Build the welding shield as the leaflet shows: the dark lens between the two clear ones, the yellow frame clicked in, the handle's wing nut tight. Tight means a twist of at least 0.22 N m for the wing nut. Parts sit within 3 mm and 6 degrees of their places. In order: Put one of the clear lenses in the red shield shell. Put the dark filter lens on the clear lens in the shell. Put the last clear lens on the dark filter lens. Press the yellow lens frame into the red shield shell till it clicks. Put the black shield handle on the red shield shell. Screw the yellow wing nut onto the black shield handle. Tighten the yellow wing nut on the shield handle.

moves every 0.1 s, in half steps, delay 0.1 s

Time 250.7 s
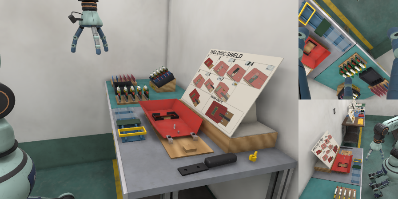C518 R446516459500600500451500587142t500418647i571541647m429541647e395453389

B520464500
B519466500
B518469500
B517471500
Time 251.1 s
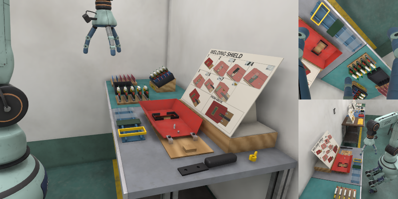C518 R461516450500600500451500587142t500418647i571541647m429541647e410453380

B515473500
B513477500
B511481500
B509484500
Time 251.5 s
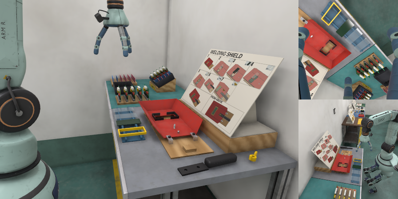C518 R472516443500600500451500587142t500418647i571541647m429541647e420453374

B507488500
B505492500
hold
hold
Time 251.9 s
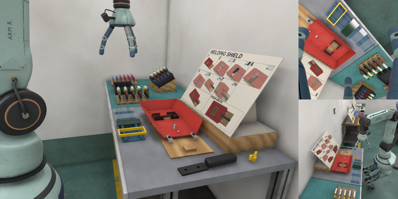C518 R477516441500600500451500587142t500418647i571541647m429541647e424453372

hold
hold
hold
Rt500501499i498499499m502499499
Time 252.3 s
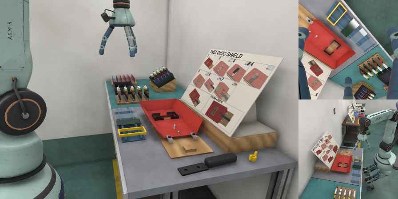C518 R477516441500600500451500587142t500418647i571541647m429541647e424453372

Ri487492504m513492504
Rt500501499i480488506m520488506
Rt500504500i480488505m520488505
Rt500505501i479488503m521488503
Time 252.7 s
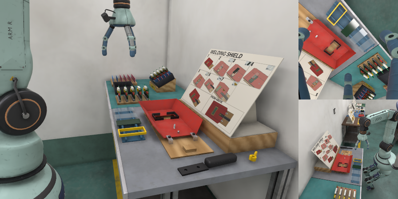C518 R477516441500600500451500587121t500420646i554531652m446531652e424453372

Rt500506501i479488501m521488501
Rt500506500i479489499m521489499
Rt500508500i480489497m520489497
Rt500509500i481489496m519489496
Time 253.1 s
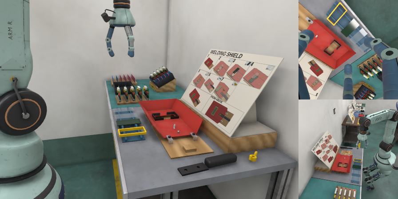C518 R477516441500600500451500587079t500429647i531518651m469518652e424453372

Rt500506500i484490496m516490496
Ri486492497m514492497
Ri490494498m510494498
hold
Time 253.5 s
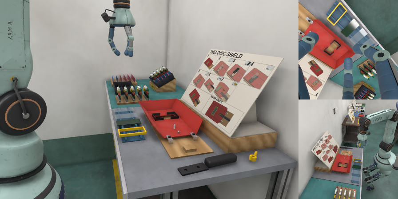C518 R477516441500600500451500587048t500434647i513508648m487508648e424453372

R498506506t500499500i497498499m503498499
R499514514
R496530526500502500500
R493546539500506500500
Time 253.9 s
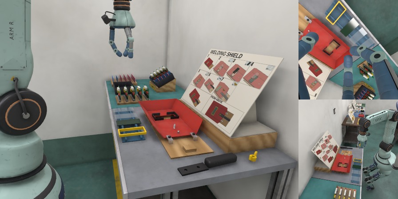C518 R476520444500600500451500587044t500434647i510506647m490506647e425453374

R492562553500508500500
R490576563500510500500
R489584569502510500500
R487588573502510500500
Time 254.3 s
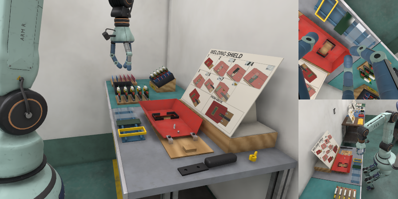C518 R474536457500600499457501590044t500434647i510506647m490506647e432455384

R487582569502510500500
R487580569502510500500
R487580571502510500500
R489584575502510500500
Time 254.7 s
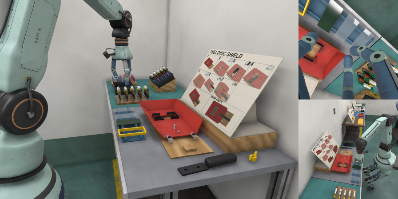C518 R471554473500600499464501593044t500434647i510506647m490506647e438461399

R489584575502510500500
R487582573502510500500
R488582565502510500500
R494576553502508500500
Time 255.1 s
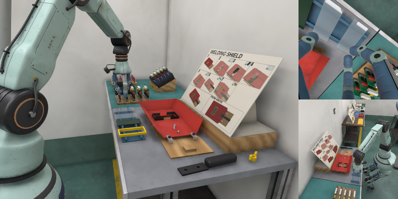C518 R468572489500600499472501596044t500434647i510506647m490506647e442470416

R496562536502506500500
R498548522502504500500
R499534512
R499524508
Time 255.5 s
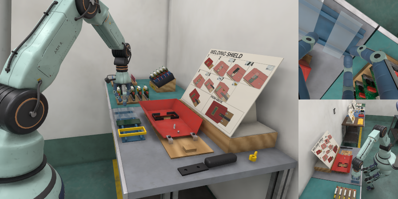C518 R468584494500600500475500597044t500434647i510506647m490506647e444476424

R500514504
R502508500
hold
R500502500
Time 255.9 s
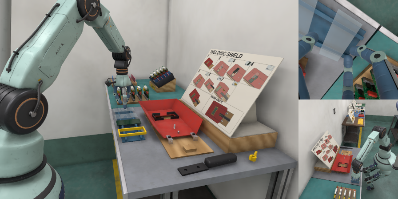C518 R468586495500600500475500597044t500434647i510506647m490506647e445477425

hold
hold
R498512500500502500500t500498500
R498522502
R498522504
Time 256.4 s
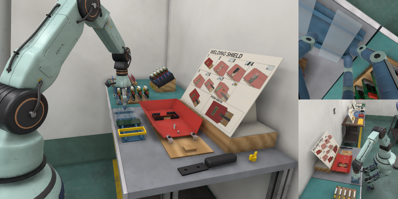C518 R467588495500600500475500597045t500432647i510506647m490506647e445478426

R500516502
R500510500500502500500
R500506500
hold
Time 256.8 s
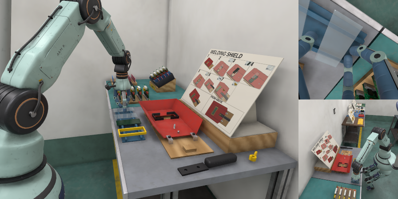C518 R467591495500600500476500597045t500432647i510506647m490506647e445479427

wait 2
Rt500510501i498499500m502499500
hold
Rt500510501
Rt500510501
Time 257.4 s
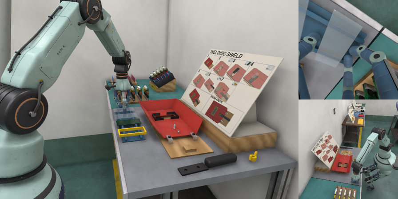C518 R467591495500600500476500597037t500440648i509505647m491505647e445479427

Rt500510500
Rt500510500
Rt500510500
Rt500511499i500499499
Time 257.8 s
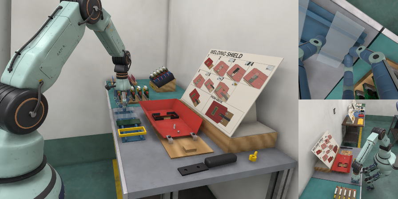C518 R467591495500600500476500597032t500449648i509506647m491506647e445479427

Rt500511499i500498499m500498499
Rt500511499m500497499
Rt500511498i500496499m499496499
Ri500495499m499495499
hold
R500494500
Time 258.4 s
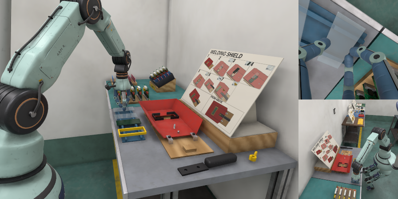C518 R467591495500600500476500597028t500455647i509507647m491506647e445479427

R500482500
R502460500
R506438500
R519424491
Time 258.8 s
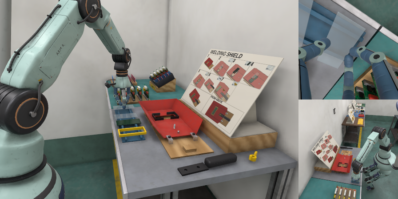C518 R468584495500600500476500597028t500455647i509507647m491506647e444476424

R537422477502500502500
R563450460504500504500
R583484448504500506500
R594500445504500506500
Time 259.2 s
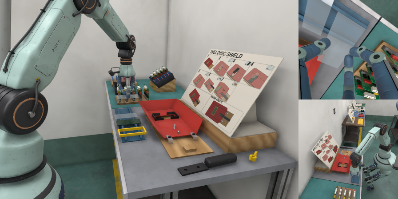C518 R478572489498600502476497597028t500455647i509506647m491506647e447472416

R598504445506500504500
R600502445506500504500m499495499
R600500443506498506500i500495499
R599502447506498506500
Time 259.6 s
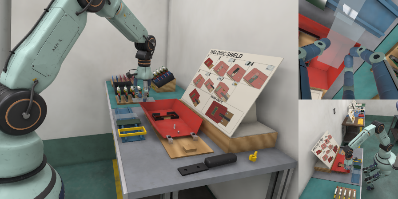C518 R499572477494600507476492597028t500455647i509507647m491506647e456473410

R589510456504500504500
R560526470m500495499
R531540486m500496499
R512536495
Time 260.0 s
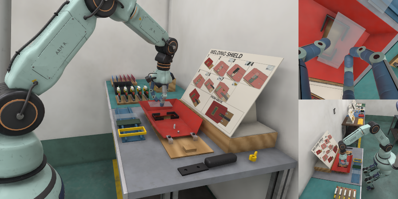C518 R515576469491599510476488596028t500455647i509507647m491507647e463478410

R504526498
R500516500
R500510500
R500506500
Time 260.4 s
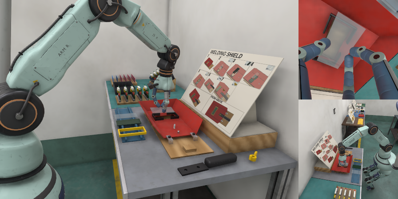C518 R516581469491599510476488596028t500455647i509507647m491507647e464479411

R500504498
hold
hold
hold
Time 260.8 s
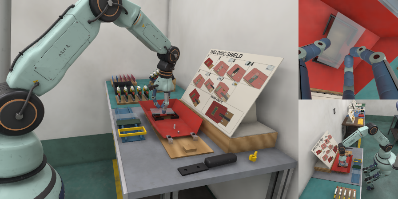C518 R516582468491599510476488596028t500455647i509507647m491507647e464479411

R508504501
R514508501
R516510501498500502500
R514510501
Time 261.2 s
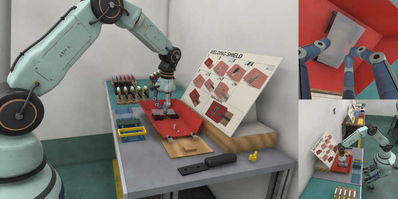C518 R519583469491599509476489596028t500455647i509507647m491507647e466481412

R506510500
R502508500
R500506500
R502506500
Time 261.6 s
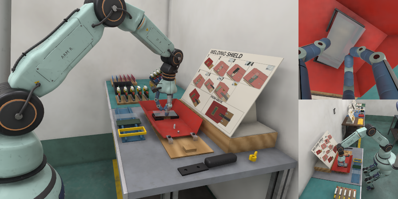C518 R520585469490599509476489597028t500455647i509507647m491507647e467483412

R504504500
R504502502
R502502502500500498500
R502504502502500494500
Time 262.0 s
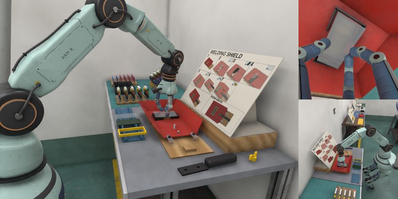C518 R520586469491599509476489597028t500455647i509507647m491507647e468483413

R502502502502500494500
R502502500502500494500
R502502498502500494500
hold
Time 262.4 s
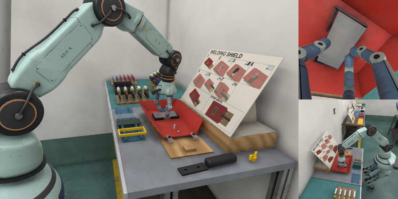C518 R520586469495599510476489596028t500456647i510507647m492507647e467482412

R502500498498500496500
R502502498494500496500
R500504500492500497500
R500504502490500497500
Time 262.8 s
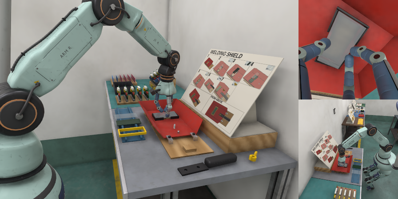C518 R520587468497600507476493597028t500456647i510507647m492507647e466482413

R498506504488500497500
R498506504490500497500
R500510502494500498500
R500514502496500500500
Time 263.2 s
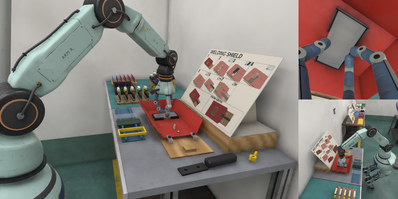C518 R520588469499600500476500597028t500456647i510507647m492507646e466484416

R502512502
R502510500
Rm496497501
Ri501498500m497499501
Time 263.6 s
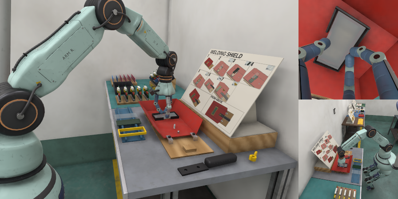C518 R520589469499600499476501597027t500456647i509507647m494507645e467485416

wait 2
Rt500491500i503498500m497501500
Ri504497500m497500500
Ri505497500
Rt500491499m496499500
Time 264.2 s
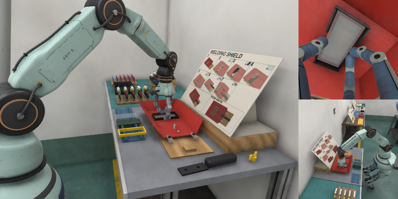C518 R520589469499600499476501597032t500448647i509506646m495507644e467485416

Rt500491499i506498501
R500504498t500491499i506498502m495499501
Rm493499503
hold
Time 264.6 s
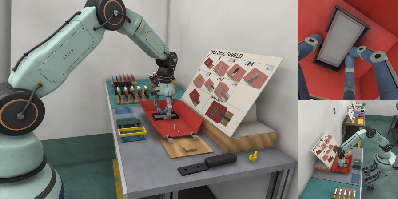C518 R520589469499600499476501597038t500438646i509506646m494507643e467485416

hold
R500504502t500495501i502500502m493504504
R498502506i504500503m489505505
R498496504m487507506
R498486502i504501502m491504503
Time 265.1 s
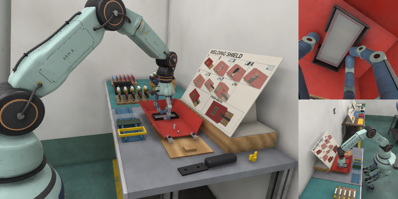C518 R520589470499600499476501597047t500433647i511506648m488510647e467485417

R494466500i502500500m502499499
R484448497i499500499m507496497
R455442487i498500498m507495497
R426448477t500501500i497500499m504495499
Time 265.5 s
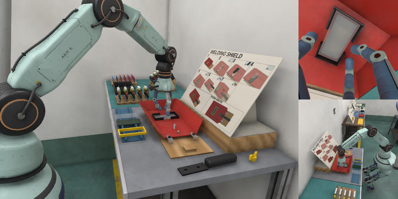C518 R518581469499600499476501597049t500433647i512506648m487510647e462479413

R408466470i498500499
R402486471500500500500
R400498469
R400504469500498500500
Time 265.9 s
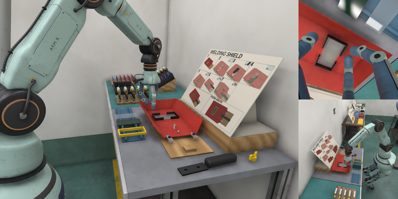C518 R497575463500600499476501597044t500434647i510506647m489507647e449467404

R410518472
R426532477500500502500
R455536485
R477534492
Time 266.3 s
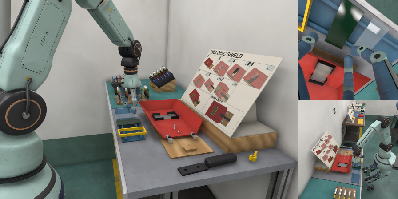C518 R479580457500600500475501597044t500434647i510506647m490506647e443463400

R492526499
R496520502
R498514502
R500508500502500500500
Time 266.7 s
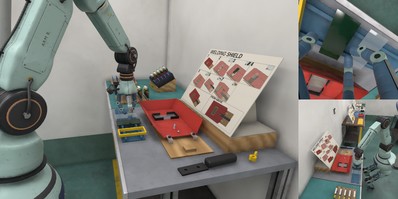C518 R477585457500600499475501597044t500434647i510506647m490506647e444464402

R502504500
hold
hold
hold
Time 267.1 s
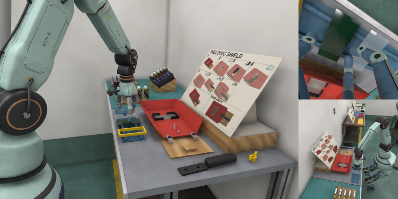C518 R478586457500600500475500597044t500434647i510506647m490506647e444464402

R498510500t500499500
R498522498
R498522498
R498516498
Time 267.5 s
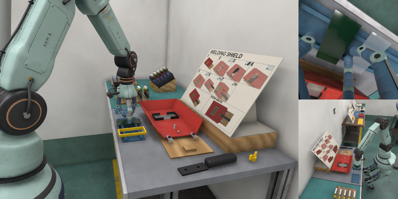C518 R477589457500600500475500597045t500433647i510506647m490506647e445465404

R500508498
R502504500
hold
R500502500
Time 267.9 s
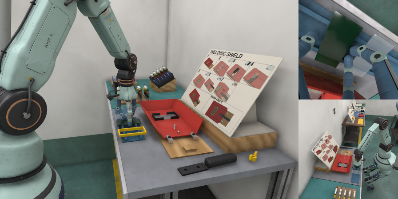C518 R477591457500600500475500597045t500433647i510506647m490506647e446466404

hold
hold
Rt500510501i498499500m502498500
hold
Rt500510501m502499500
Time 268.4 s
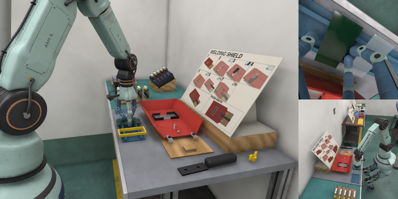C518 R477591457500600500475500597041t500437648i509506647m490506647e446466404

Rt500510501
Rt500510500
Rt500510500
Rt500511499i500498499m500498499
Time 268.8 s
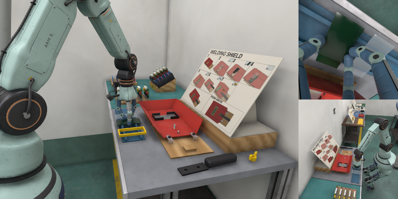C518 R477591457500600500475500597034t500447648i508506647m491506647e446466404

Rt500511499i501496499m500496499
Rt500511499i500495498m500494498
Rt500511498i500494498m501494498
R500502500t500511498m501494498
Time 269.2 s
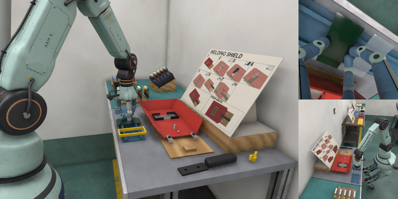C518 R477590457500600500475500597029t500454648i509506647m491506647e446466404

Ri499494499
hold
hold
R500496500
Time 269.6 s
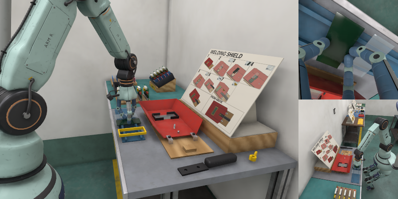C518 R477590457500600500475500597029t500454647i509506647m491506647e446466404

R500486500
R500466500
R502448500502500502500
R512428501504500504500
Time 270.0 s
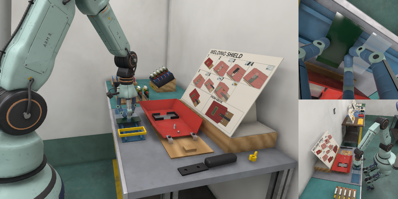C518 R477585457500600500475499597029t500454647i509506647m491506647e443463401

R530420504504500506500
R561444512504500506500
R589478518506500506500
R606498519506500506500
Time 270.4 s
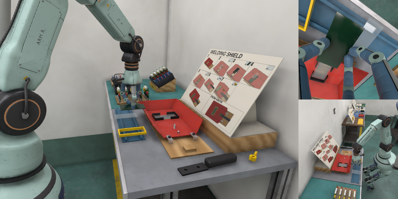C518 R487572458496600505476495597029t500454647i509506647m491506647e446463399

R605504515504500504500
R599502513504500502500
R591502514506500502500
R569508511504500502500
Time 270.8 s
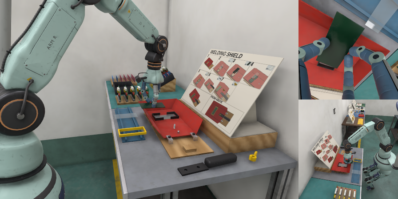C518 R509572462492599508476490596029t500454647i509506647m491506647e458472405

R549514511504500502500
R527516508
R512516505
R504514502
